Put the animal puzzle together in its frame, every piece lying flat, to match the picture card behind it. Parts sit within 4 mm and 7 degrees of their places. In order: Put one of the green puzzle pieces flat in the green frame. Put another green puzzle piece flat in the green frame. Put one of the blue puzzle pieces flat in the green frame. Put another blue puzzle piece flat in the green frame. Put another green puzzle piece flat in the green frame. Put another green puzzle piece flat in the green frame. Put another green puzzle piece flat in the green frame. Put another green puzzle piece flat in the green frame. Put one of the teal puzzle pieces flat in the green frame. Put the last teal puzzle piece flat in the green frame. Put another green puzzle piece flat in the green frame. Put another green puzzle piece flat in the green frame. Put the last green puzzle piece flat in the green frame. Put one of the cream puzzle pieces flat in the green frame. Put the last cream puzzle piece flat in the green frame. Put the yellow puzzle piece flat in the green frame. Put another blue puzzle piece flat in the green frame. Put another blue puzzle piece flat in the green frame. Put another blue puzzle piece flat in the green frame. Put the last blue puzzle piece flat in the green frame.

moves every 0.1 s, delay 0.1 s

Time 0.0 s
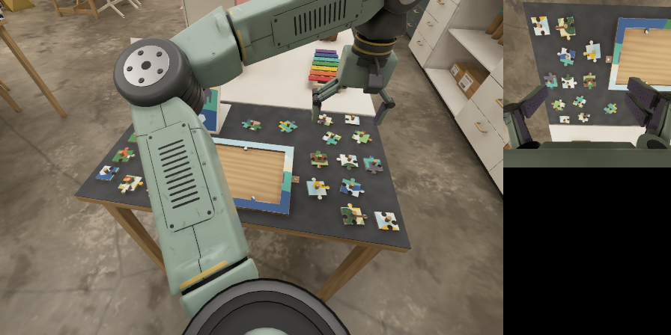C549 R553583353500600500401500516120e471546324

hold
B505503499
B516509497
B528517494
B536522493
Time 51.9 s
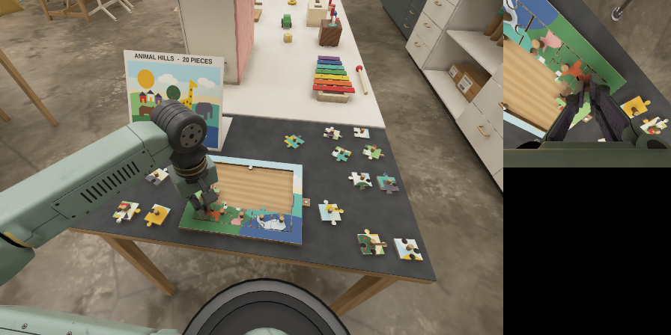C549 R472625325500600500416500445008e414571257

hold
R501500500
R500493500
R500491500
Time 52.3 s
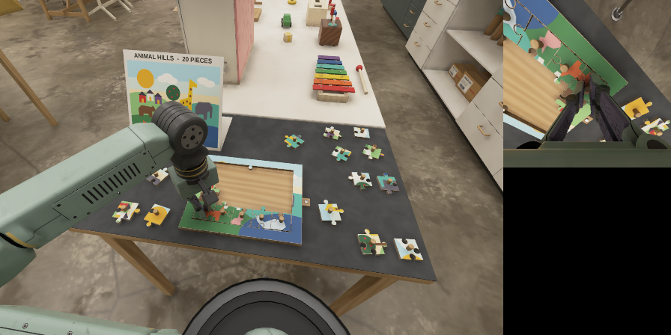C549 R472626325500600500416500445008e414571256

R500494500
R500497500
hold
hold
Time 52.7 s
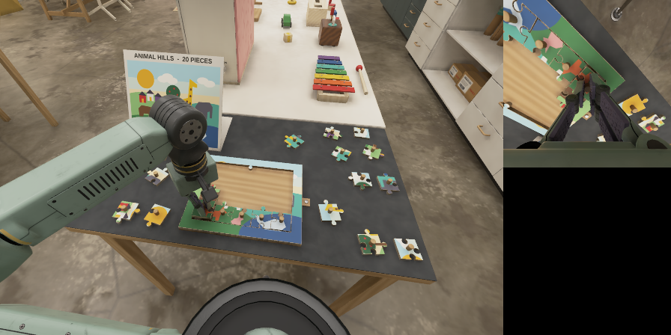C549 R472623325500600500417500445008e414570256

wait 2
R500501500
R500503500500501500500
R500504500
R500505500
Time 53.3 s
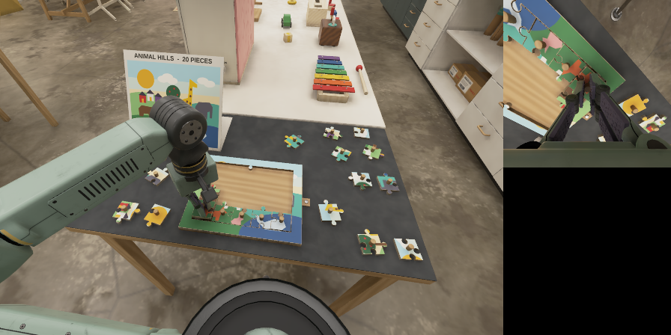C549 R472624325500600500416500446008e414570256

R500506500
R500506500
R500504500
hold
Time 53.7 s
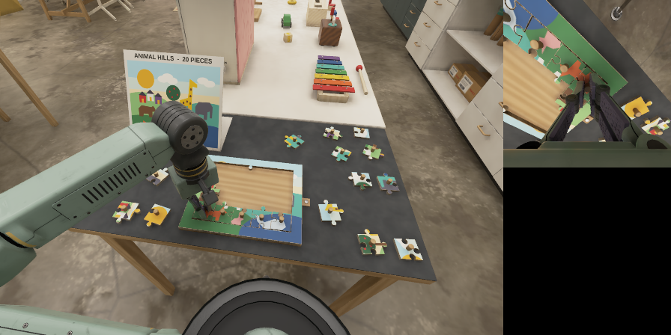C549 R472626325500600500416500446008e414571256

hold
R499500500500500501518
hold
R500500500500500500500
hold
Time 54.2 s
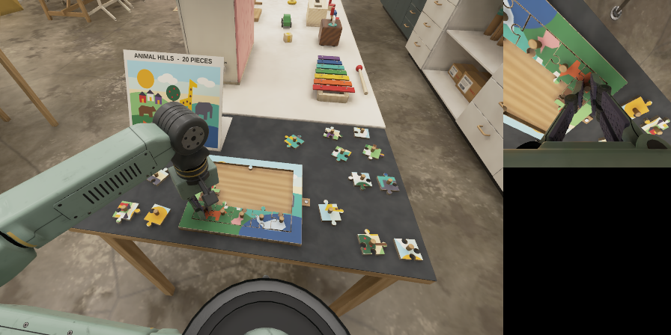C549 R472626325499600500416500446014e414571257

hold
hold
R500499500
R500494500
R501488500
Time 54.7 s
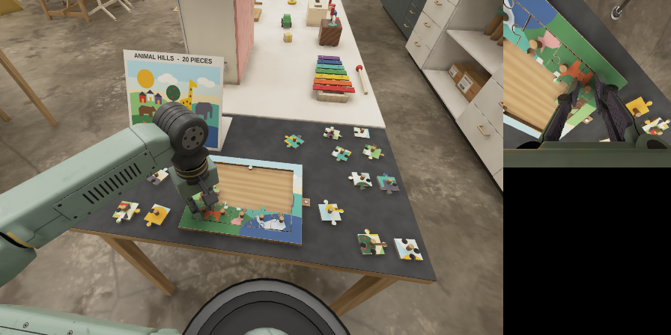C549 R472626325500600500416500446026e414571257

R503483501
R508482504
R521484510
R534488515
